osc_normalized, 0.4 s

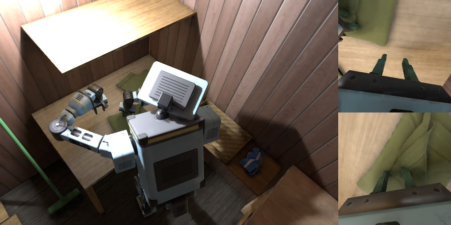R 463 103 28, 2 8 -100, -45 -89 -8, 38. L 489 280 132, -1 0 -100, -21 98 0, 43. Base. Camera -481 331 1446, 50 -30 -81, -38 -92 11

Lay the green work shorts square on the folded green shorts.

[-0.021, -0.040, -0.003, -0.003, 0.001, 0.001, 0.60, 0.000, 0.000, 0.000, 0.000, 0.000, 0.000, 0.21, 0.000, 0.000, 0.000]
